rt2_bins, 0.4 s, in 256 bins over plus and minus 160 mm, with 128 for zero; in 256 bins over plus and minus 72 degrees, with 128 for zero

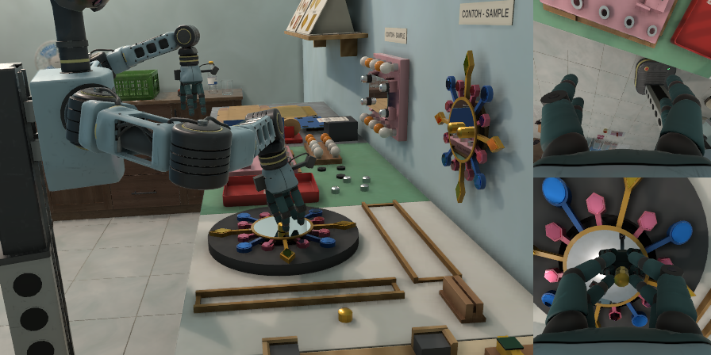R 451 -231 60, 22 0 -98, 0 -100 0, 16, tips 19 -16 131, 19 16 131, -19 17 132, -19 -18 132. L 382 395 227, 0 0 -100, 0 -100 0, 112, tips 19 66 131, 19 -66 131, -19 -66 131, -19 66 131. Base. Camera 53 -1240 488, 31 90 -29, 94 -34 -4

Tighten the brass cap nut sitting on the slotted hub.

0 122 120 127 128 129 42 219 128 128 128 128 128 128 128 127 128 128 130 127 128 128 128 128 128 128 0 128 128 128 128 128 128 128 128 128 128 128 128 128 128 128
